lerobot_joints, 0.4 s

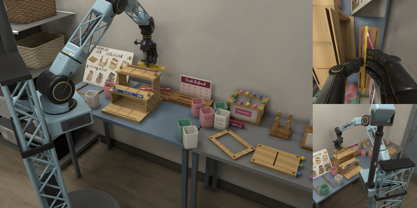R joints -11 45 24 83 -21 56 13, 749 341 240, 0 -1 -100, 89 46 0, 0, tips 0 -13 175, 30 9 178, 0 10 178, -30 10 178. Torso joints 598. Base. Camera -137 -1249 1020, 43 74 -52, 85 -52 -3
{"j1.pos": -11.4, "j2.pos": 45.2, "j3.pos": 23.9, "j4.pos": 83.2, "j5.pos": -21.1, "j6.pos": 56.2, "j7.pos": 13.4, "grip.pos": 0, "thumb_x.pos": 0.0, "thumb_y.pos": -12.6, "thumb_z.pos": 175.1, "index_x.pos": 30.3, "index_y.pos": 9.3, "index_z.pos": 177.7, "middle_x.pos": 0.0, "middle_y.pos": 9.6, "middle_z.pos": 177.5, "ring_x.pos": -30.3, "ring_y.pos": 9.8, "ring_z.pos": 177.7, "t1.pos": 597.9, "forward.pos": 0.0, "left.pos": 0.0, "turn_left.pos": 0.0}

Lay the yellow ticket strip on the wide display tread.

{"j1.pos": -8.8, "j2.pos": 32.6, "j3.pos": 25.6, "j4.pos": 97.6, "j5.pos": -19.2, "j6.pos": 51.2, "j7.pos": 13.9, "grip.pos": 0, "thumb_x.pos": 0.0, "thumb_y.pos": 10.3, "thumb_z.pos": 162.9, "index_x.pos": 30.3, "index_y.pos": -3.7, "index_z.pos": 172.1, "middle_x.pos": 0.0, "middle_y.pos": -2.9, "middle_z.pos": 172.1, "ring_x.pos": -30.3, "ring_y.pos": -2.6, "ring_z.pos": 171.8, "t1.pos": 597.8, "forward.pos": 0.0, "left.pos": 0.0, "turn_left.pos": 0.0}
